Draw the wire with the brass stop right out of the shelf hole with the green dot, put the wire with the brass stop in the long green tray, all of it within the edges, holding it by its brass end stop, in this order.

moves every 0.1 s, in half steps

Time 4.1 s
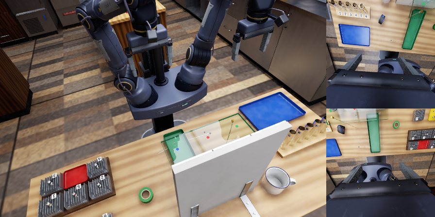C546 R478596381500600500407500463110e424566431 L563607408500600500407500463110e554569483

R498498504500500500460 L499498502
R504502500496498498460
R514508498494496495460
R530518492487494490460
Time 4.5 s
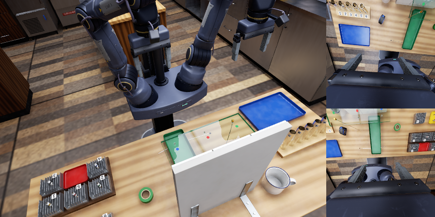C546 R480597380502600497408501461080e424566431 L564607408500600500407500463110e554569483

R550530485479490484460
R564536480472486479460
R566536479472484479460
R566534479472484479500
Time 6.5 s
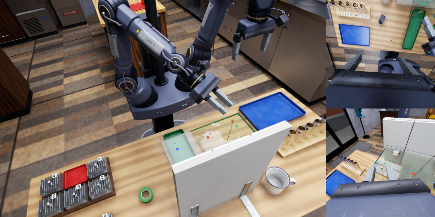C546 R539628361569547445437500422030e443565436 L564607408500600500407500463110e554569483

hold
hold
R501506498497500497500
R507514494493500490500
R515522491489500486500
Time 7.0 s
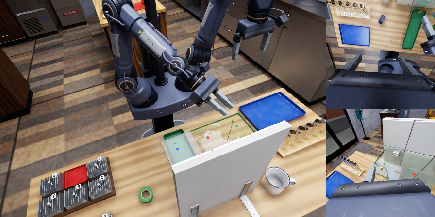C546 R540630360570544444438500422030e448566439 L563607408500600500407500463110e554569483

R517526486486500483500
R516524483485500480500
R511520485488500484500
R507514490490502489500
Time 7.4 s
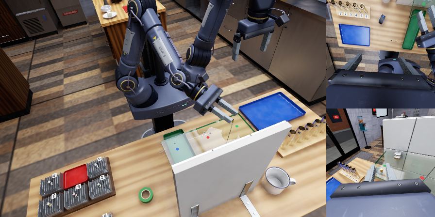C546 R544635357575529440438500422030e468572447 L564607408500600500407500463110e554569483

R502510495492502492500 L495498502
hold
hold
hold
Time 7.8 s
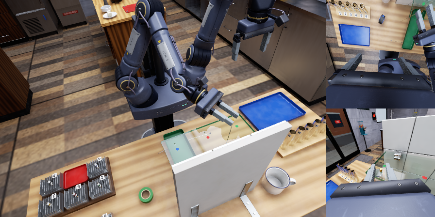C546 R545637356575524439437500422030e474575448 L564607408500600500407500463110e554569483

hold
hold
R497498503
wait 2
R496498500501500498470
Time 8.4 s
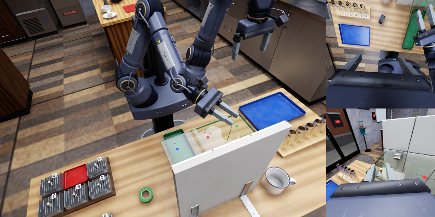C546 R544637356575524439437500422030e473575448 L564607408500600500407500463110e554569483

hold
hold
hold
hold
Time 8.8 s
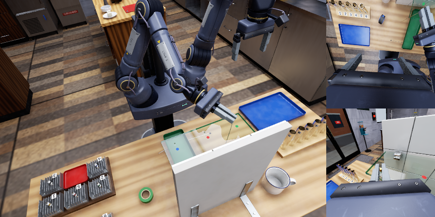C546 R544637356575524439437500422006e473575448 L564607408500600500407500463110e554569483

hold
hold
hold
R497488501
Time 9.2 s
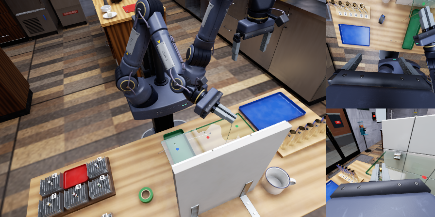C546 R544637356575524439437500422006e473575448 L564607408500600500407500463110e554569483

R499474502
R497452501
R497432501
R497414501
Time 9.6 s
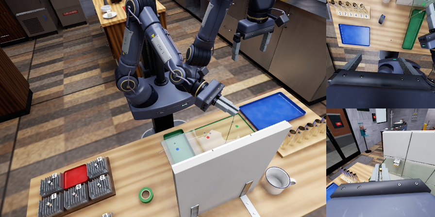C546 R544625356575524439437500422006e465571447 L564607408500600500407500463110e554569483

R497406501
R497400501
R498400504
R498402504
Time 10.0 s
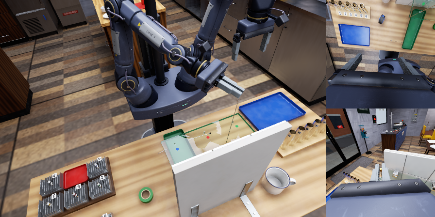C546 R544606356575524439437500422006e447566443 L563607408500600500407500463110e554569483

R497400501
R497400501498498499500
R497398501
R497398503
